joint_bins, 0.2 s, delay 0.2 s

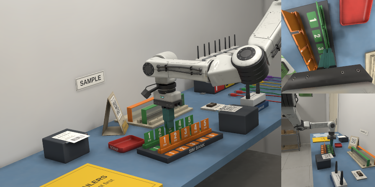R joints -103 56 89 90 -56 -91 101, 626 352 72, 0 0 -100, 100 4 0, 2. Torso joints 519. Base. Camera -553 1436 607, 75 -61 -25, -65 -76 -8

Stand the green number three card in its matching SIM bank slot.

128 129 127 128 127 126 128 48 128 128 128 128
